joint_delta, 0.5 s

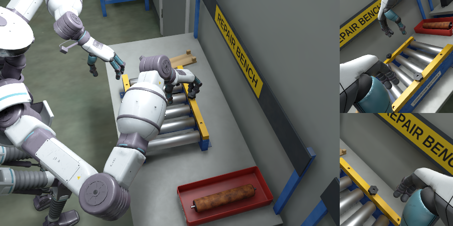R joints 146 76 -90 119 77 -78 46, 679 -375 249, 1 0 -100, 100 -3 1, 78, tips 21 9 153, 34 107 155, 9 108 154. L joints 152 30 -87 136 81 -73 76, 480 -100 246, 1 -1 -100, -80 59 -2, 78, tips 21 -9 153, 34 -107 155, 9 -107 154. Torso joints 291. Base. Camera 178 -1118 1224, 33 55 -77, 85 -52 -1

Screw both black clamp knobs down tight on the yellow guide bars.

R526552523514557477427502t500499500i500501500m500501500 L484567567531557469438502t500501500i500499500m500499500 T499 B500500500
